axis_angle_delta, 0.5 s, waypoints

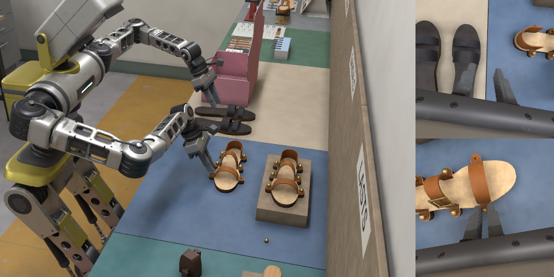R 484 85 48, 47 0 -88, -1 -100 0, 11. L 436 379 136, 49 -8 -87, -17 -99 0, 33. Base. Camera 743 -1198 965, -18 83 -53, 97 22 2

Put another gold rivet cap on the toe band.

right position: 0.2 0.0 -0.9; gripper: 0.0
left position: 0.0 0.0 0.0
base: 0.0 0.0 0.0
